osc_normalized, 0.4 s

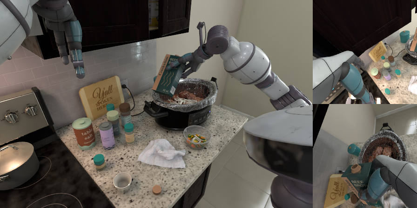R 779 -211 327, 55 70 -45, 31 -67 -67, 51, tips 21 22 153, 29 93 154, 6 94 155. L 657 224 467, 0 0 -100, -100 0 0, 119, tips 21 14 152, 30 -130 154, 6 -130 154. Camera 136 278 620, 73 -45 -51, -52 -85 0

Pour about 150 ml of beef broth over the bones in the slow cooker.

[-0.018, -0.275, -0.120, 0.287, 0.133, -0.005, 0.40, 0.000, 0.000, 0.000, 0.000, 0.000, 0.000, 0.000, 0.000, 0.000, 0.000, -0.001, 0.000, 0.000, 0.000, 0.000, -1.00, 0.000, 0.000, 0.000, 0.000, 0.000, 0.000, 0.000, 0.000, 0.000]
